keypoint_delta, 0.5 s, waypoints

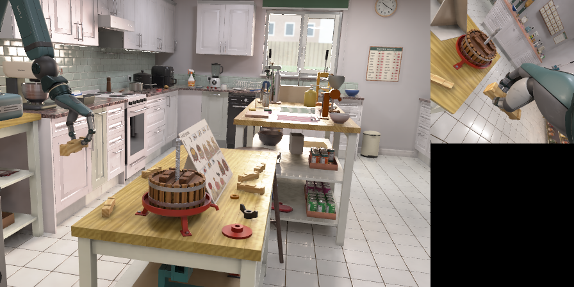R -400 253 1150, -3 99 -15, 98 0 -19, 18, tips 15 31 124, 22 64 125, 5 64 125. Base. Camera 531, 1 21 98, 100 -4 0

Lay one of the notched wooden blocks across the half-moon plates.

R500500500515500497485501503t503528489i498483494m500489496 B420492619
